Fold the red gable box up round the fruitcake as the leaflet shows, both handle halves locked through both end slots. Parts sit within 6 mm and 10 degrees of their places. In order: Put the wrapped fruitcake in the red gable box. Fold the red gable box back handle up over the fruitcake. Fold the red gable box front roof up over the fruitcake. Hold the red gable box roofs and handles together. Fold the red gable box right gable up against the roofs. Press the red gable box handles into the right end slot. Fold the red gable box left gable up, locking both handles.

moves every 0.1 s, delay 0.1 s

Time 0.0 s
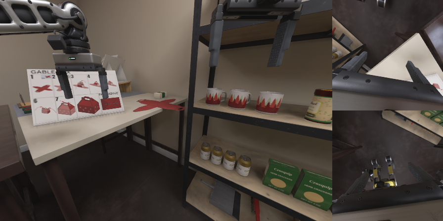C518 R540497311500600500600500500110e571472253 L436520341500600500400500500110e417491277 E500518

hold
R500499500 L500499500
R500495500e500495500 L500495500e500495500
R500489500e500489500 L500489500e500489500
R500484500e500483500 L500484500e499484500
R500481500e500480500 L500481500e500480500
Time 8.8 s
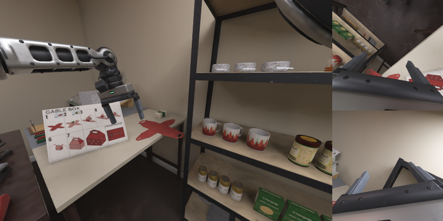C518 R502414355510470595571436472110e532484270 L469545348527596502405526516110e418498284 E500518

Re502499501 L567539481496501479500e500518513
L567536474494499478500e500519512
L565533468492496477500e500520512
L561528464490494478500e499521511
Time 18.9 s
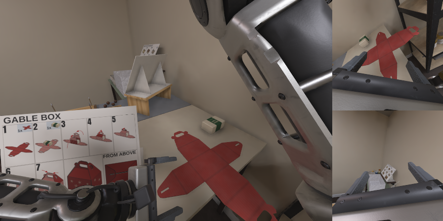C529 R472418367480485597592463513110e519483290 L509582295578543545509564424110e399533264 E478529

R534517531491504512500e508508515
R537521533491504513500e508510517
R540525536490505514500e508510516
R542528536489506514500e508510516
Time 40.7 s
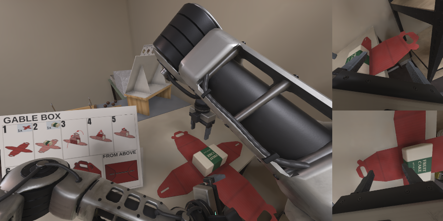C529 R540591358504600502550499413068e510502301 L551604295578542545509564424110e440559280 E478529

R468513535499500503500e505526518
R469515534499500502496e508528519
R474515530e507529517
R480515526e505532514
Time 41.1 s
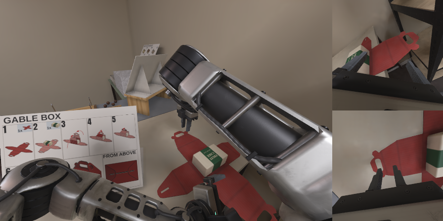C529 R526596373501600499550499413030e512513309 L551604295578543545509564424110e440559280 E478529

R486512519501500501500e504526510
R491510512
R496505506
hold
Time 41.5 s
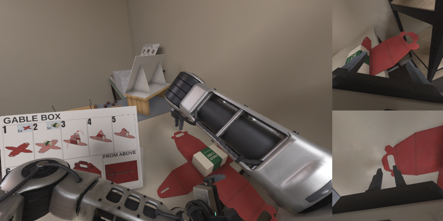C529 R520602382501600499550499413030e514524314 L551604295578543545509564424110e440559280 E478529

R500500501
hold
hold
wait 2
R500507501 L502502502
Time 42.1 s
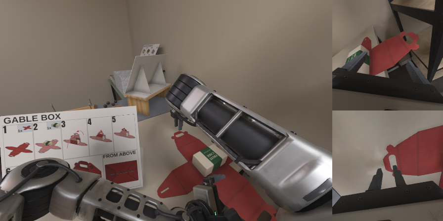C529 R519602382500600500550500413030e514525314 L551604295578542545509564424110e439559280 E478529

R500514501e498513500 L506504504
R500519501 L509506506
R500519500 L511506506
R500516500 L512507507
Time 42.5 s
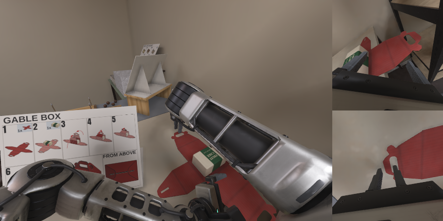C529 R519608383500600500550500413030e514529315 L553606297578543545509564424110e442560280 E478529

R500512501 L512507507
R500509501 L511506507
R500506500500500500492 L510505505
R500506500 L508505505
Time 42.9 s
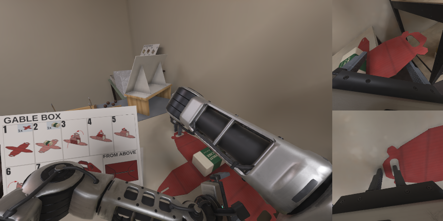C529 R519612383500600500550500413030e515533316 L559608300578542545509564424110e447561280 E478529

R500506499500500500493 L507504505
L505503504
L504502503
hold
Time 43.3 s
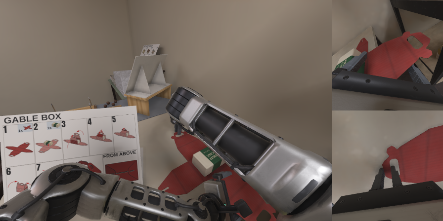C529 R519612383500600501550500413019e514533315 L561610301578542545509564424110e450562280 E478529

R500506499499500500495
hold
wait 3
L500501501
L500501502
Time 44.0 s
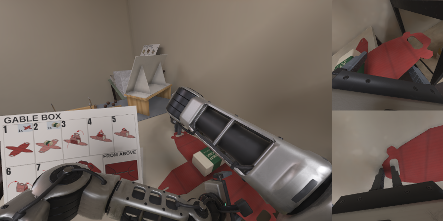C529 R519612383500600500550500413019e515533316 L562610302578542545509564424110e451562280 E478529

hold
hold
hold
R500500499501500501500 L499493500499499499500
R500494499503500502500 L499486500498497498500
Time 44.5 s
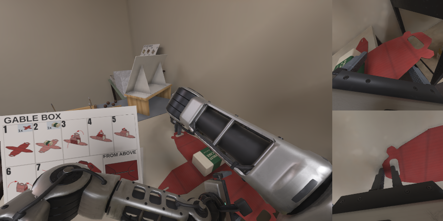C529 R519612383500600500550500413019e515533316 L562610302578542546510564424110e451562280 E478529

R499488499506499503500 L498484501497495497500
R497484499507498504500 L497485502496493496500
R494484499508497504500e492477491 L496485506495490495500
R490485500508496504500 L496484509495488495500
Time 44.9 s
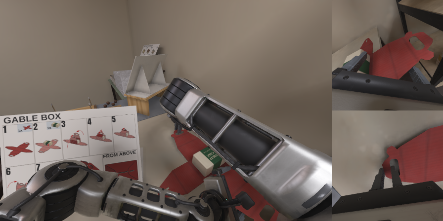C529 R518607383495599509551511415019e511527312 L560603302576541550520559422110e449561280 E478529

R488484499508495505500 L496484512496488495500
R486484498507494505500 L496486512496488494500
R486485498507494505500 L496488513497488495500
R487486497507494506500 L495488513497488495500e503508497
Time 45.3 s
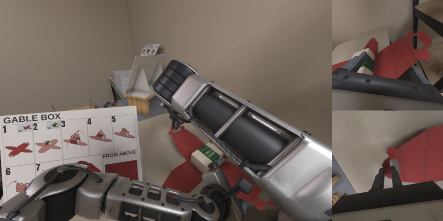C529 R513601382486597520556524421019e508518308 L559597307569539561538552423110e449563279 E478529

R491485496507495506500 L494488512497489495500e502508497
R493485496506496505500 L494489510497491495500e501506497
R497486496504498504500 L493490508498492496500
R501485495503499503500 L493490507498493496500
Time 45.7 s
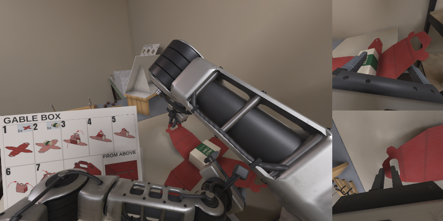C529 R509595380477593528559537428019e507510304 L556592312562537569553546428110e450566278 E478529

R504483492502500502500 L493490506498494495500
R506481491501500501500 L492490506498495495500
R508480490e503483490 L492491505498495495500
R510481489500500500500e507479490 L492491506497495495500
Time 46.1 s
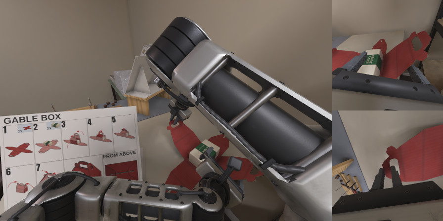C529 R511587377474591531559541430019e507504300 L553588315558535573562540432110e449567278 E478529

R511482488e510478491 L491492507497495495500
R511483487500500500500e509480490 L489491508498494494500
R512485486e508481489 L489493508498494494500
R512486485500500500500e507483489 L489493508498494494500
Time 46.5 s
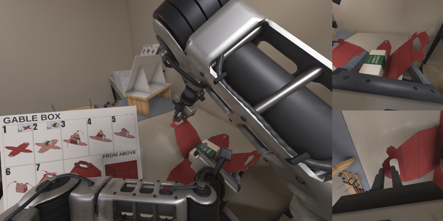C529 R516579372473591532558541430019e510494295 L549584318555533577570532436110e446568277 E478529

R513488484 L488494509497493493500
R513489484500500500500 L486494510497493492500
R514491483 L485495511498492492500
R514492483500500500500 L485497512498492492500
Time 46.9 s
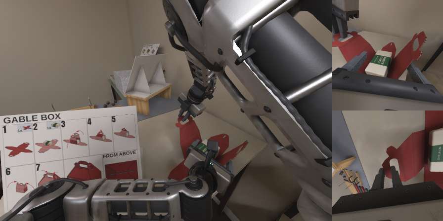C529 R521574365473591533558542431019e513488291 L543581322551531580579521442110e444570276 E478529

R514494483 L486498512498493492500
R513495484500501500500 L487500511498493492500
R512497485 L488500510498493493500
R511498486e507491494 L489501509498494494500
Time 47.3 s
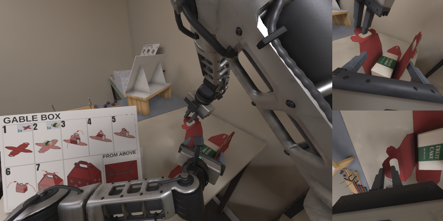C529 R527572358473590533558543431019e514484286 L537581327545528585587509451110e441574274 E478529

R510499488499500501500e508492496 L490502508499496495500
R508500490e505495497 L492502506499496496500
R506500493 L494502505499497496500
R504500495 L497501504
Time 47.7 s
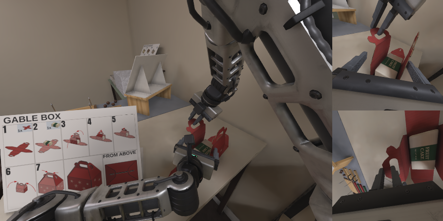C529 R531571354472590533558544431019e517481284 L533581330542526587590502456110e440577272 E478529

R502500497 L499501506500506499500
L503501507500514500500
L504500508500518500500
L505500507500519500500
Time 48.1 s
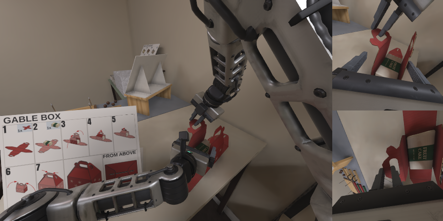C529 R532571353472590533558544431019e518480284 L534582332553526581584500445110e436575272 E478529

L506500506500519500500
R500500500500500500500 L506500505500518500490
L506499501500512500500
L505500497500506500492
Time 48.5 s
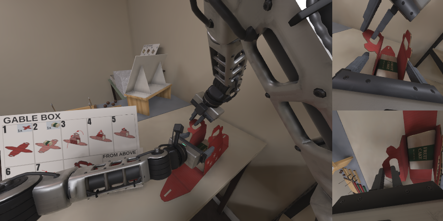C529 R532571353472590533558544431019e517480284 L536582335572526564566500425100e429566275 E478529

L505500495
L503500496
L502500497
hold
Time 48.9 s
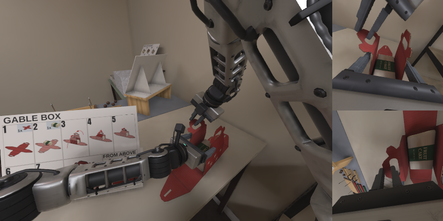C529 R532571353472590533558544431019e518480284 L538582333574526562564500423092e429564276 E478529

hold
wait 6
R501500499500500500510 L501500500500499500500
R501499499500500500509 L502500501500498500500
R502494497
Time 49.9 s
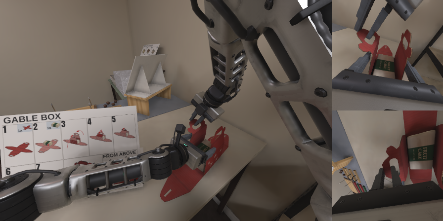C529 R532571353472590533558544431030e518480284 L538582333574526563565500424092e429564276 E478529

R504488495 L501500500500499500492
R507479492 L500497500
R511473492 L501494500500500500490
R521475502e511492496 L501493499500500500490
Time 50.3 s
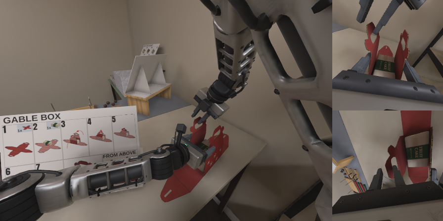C529 R534564350472590533558544431028e517478280 L538581333573526564566500425075e430565276 E478529

R531484514499500499500e521495513 L500495499500500500490
R539493522496500497500e523501526 L500498501500500500484
R542499523494500495500 L500499501500500500490
R542503523493500494500 L500500500500500500490
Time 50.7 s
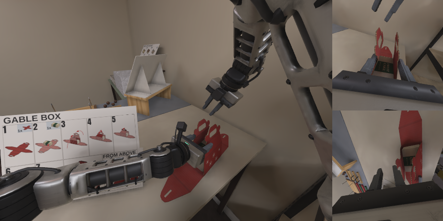C529 R548558356474592530559540430028e524476284 L538579333573526563566500425055e430563276 E478529

R542507523493499493484 L500500500500500500490
R541511523493499493500e523519534 L500500500500500500490
R540514523493500494500e525521533 L500500500500500500490
R539517522493500494500e524525532 L500499500500500500492
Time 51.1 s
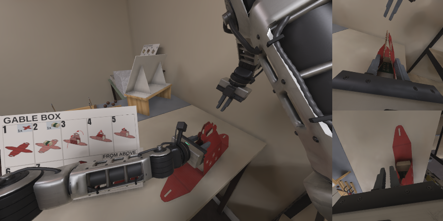C529 R566562366483597519563526427012e533483299 L539580333573526563566500425036e430563276 E478529

R538521521493500493500e524529530 L500498501500500500490
R536526520494500493500 L500496501
R534529519494500494500 L500493500501500500490
R530533517493500494500 L500492500
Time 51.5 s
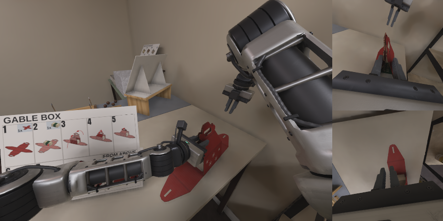C529 R582572375492599509565512425012e544496313 L538578333573526563566500425018e430562277 E478529

R526537514494500494500e516546523 L500492500500500500491
R520541511496499495500e514542517 L500494500500500500491
R515542509498499497500 L500497500500500500495
R510539506 L500498500500500500495
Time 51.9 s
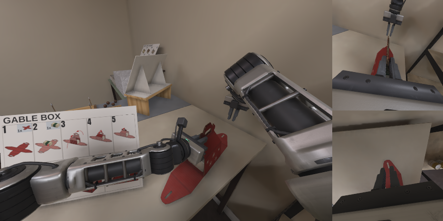C529 R593588381500600500566500425012e552515322 L539576333573526563566500425006e429560277 E478529

R505534503 L500500500
R501526501 L500503499
R500518501 L500506499
R500509500 L501509499500500500490e501511496
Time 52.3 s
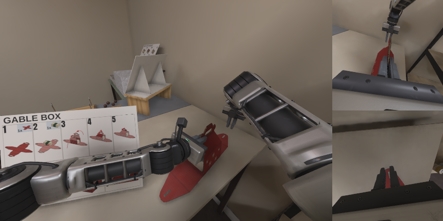C529 R595602382500600500566499425012e556526325 L539576333573526563566500425005e429560277 E478529

L500510500
L500512500
R500501501 L500514500
L500514501
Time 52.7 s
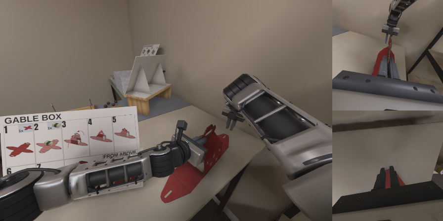C528 R595603382500600500566500425012e556527325 L539577333573524564566501425005e430564277 E478529

hold
hold
hold
hold
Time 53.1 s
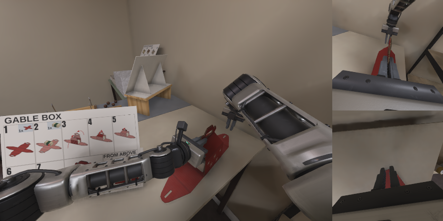C528 R595603382500600500566500425012e556527325 L539578333573524564566501425005e430565276 E478529

R501501502
L499512502
hold
hold
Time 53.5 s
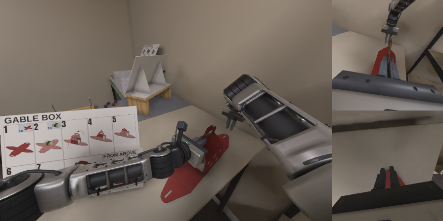C529 R595603382500600500566500425012e556527325 L539578333573524564566501425005e430565276 E478529

hold
hold
hold
R501512501
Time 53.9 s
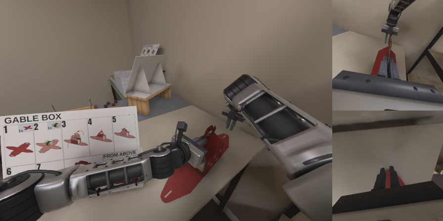C529 R595603382500600500566500425012e556527325 L539578333573524564566501425005e430565276 E478529

R501521500
R501522500
R499517500
R498512499e496508501
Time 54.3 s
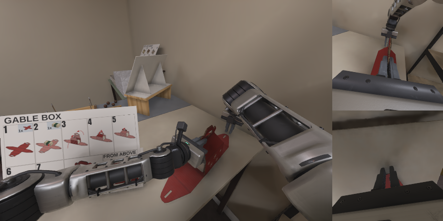C529 R595610382500600500566500425012e557532326 L539578333573524564566501425005e430565276 E478529

R497507498e492506501
R496503497
R495502496
R495502496
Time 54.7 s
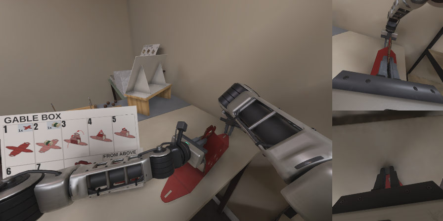C528 R594612381501600501566500425012e554533326 L539578333573524564566501425005e430565276 E478529

R497501498
R497499498
R496495498
R496491498
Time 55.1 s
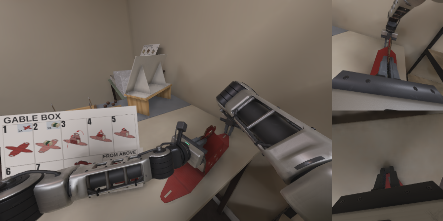C529 R594612380501600501566500425012e552532326 L539578333573524564566501425005e430565276 E478529

R496489498
R495485497
R494483497
R495484497
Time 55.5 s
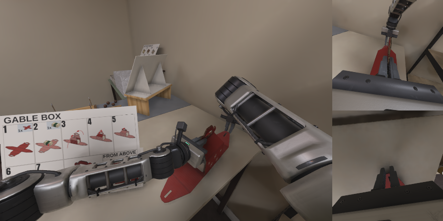C529 R593606380501600501566500425012e551529325 L539578333573524564566501425005e430565276 E478529

R496488498
R501496503
R506506507
R509515509
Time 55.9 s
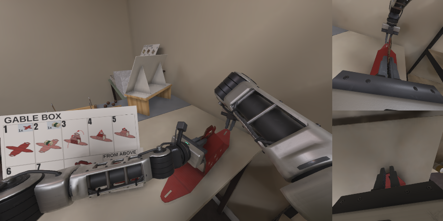C529 R593602380501600500566500425012e549526325 L539578333573524564566501425005e430565276 E478529

R509520507e519516503
R505521504
R501518501
R496511498
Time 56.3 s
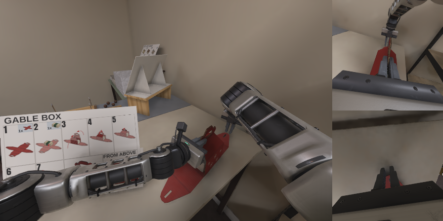C529 R595610382500600500566500425012e556532326 L539579333573524564566500425005e430565276 E478529

R493502495
R494489496499500502500
R495479496497500504500
R492471493494500507500
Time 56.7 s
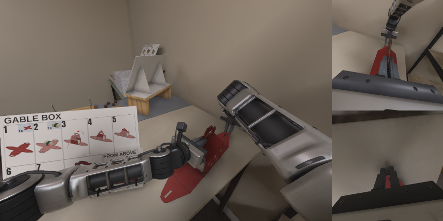C529 R593608380499600499566500425012e553531326 L539579333573524564566500425005e430565276 E478529

R488466490491500509500
R484463487490500510500e506480495
R480462484491500510500e502476496
R475464480491501510500e493474494
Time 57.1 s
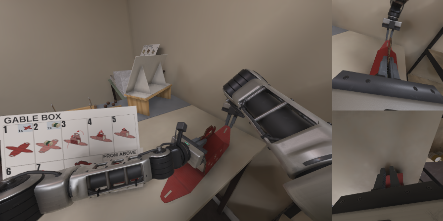C529 R587593375486598487566500425012e555524325 L539578333573524564566500425005e430565276 E478529

R472467477492500509500
R470472475494500507500
R470477474495500505500
R471482475497500503500e472475487
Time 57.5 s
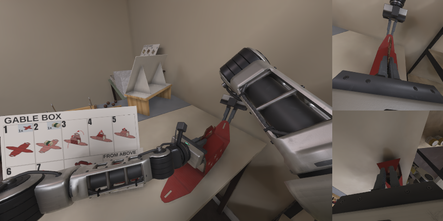C529 R575579365475594478566500424012e548512322 L539579333573524564566500425005e430565276 E478529

R473487477498500502500
R476491480498500502500
R481494484497500502500
R487497490
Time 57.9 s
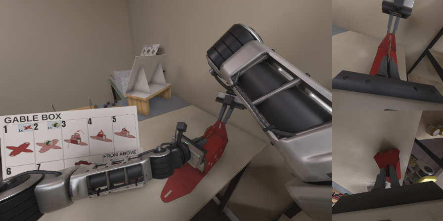C529 R564573355472593475565500424012e536503316 L539579333573524564566500425005e430565276 E478529

R493499496
R498500499
hold
hold
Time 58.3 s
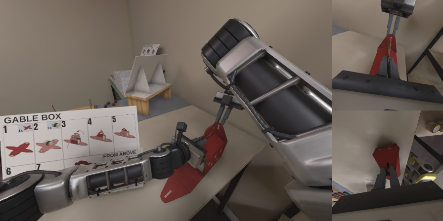C529 R561573352471592474566499424012e533501314 L539579333573524564566500425005e430565276 E478529

R500501501
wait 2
R498501497 L501511500
R496501494500499500500 L502513499
R495501494 L502513499
R495501496
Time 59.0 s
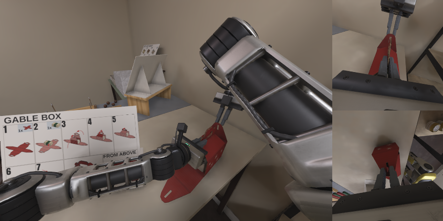C529 R560573351471592474566499425012e531501313 L539580333573524564566501425005e430566276 E478529

L500509501
hold
hold
R496501497e498496497
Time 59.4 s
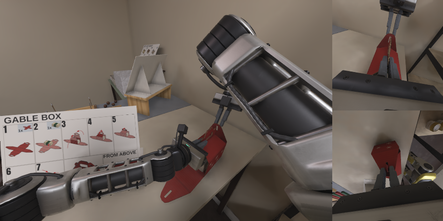C529 R559573350471592474566500425012e530500312 L539580332573524564566501425005e431567275 E478529

R493502494
R495502496
hold
hold
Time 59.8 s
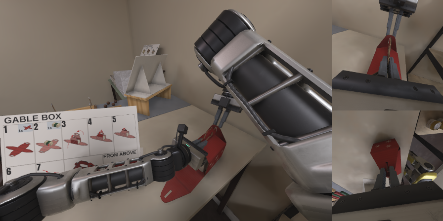C529 R557573348471592474566500425012e528499311 L539580332573524564566501425005e431567276 E478529

hold
R498501499
R496502497499500501500
R495503496
R495504496
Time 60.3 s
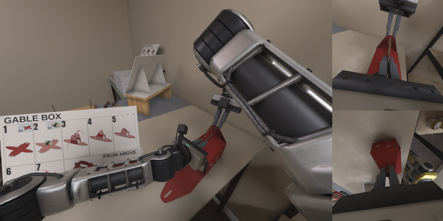C529 R556574347471592474566499425012e528499310 L539580332573524564566501425005e431567275 E478529

R496504497
R497503498
hold
hold
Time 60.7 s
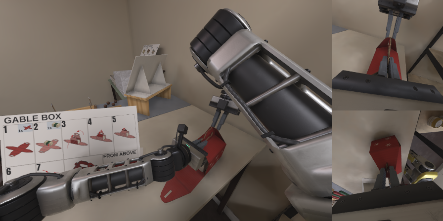C529 R554575346470592473566500425012e526499310 L539580332573524564566501425005e431567276 E478529

hold
L500500501500500500500
hold
hold
hold
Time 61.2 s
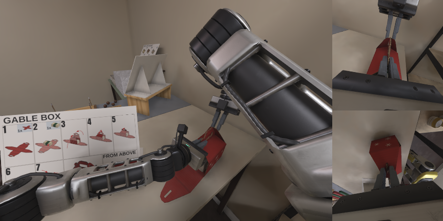C529 R554575345470592473566499425012e526499309 L539580332573524564566501425006e430566275 E478529

L500500500
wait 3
L500500500500500500511
hold
hold
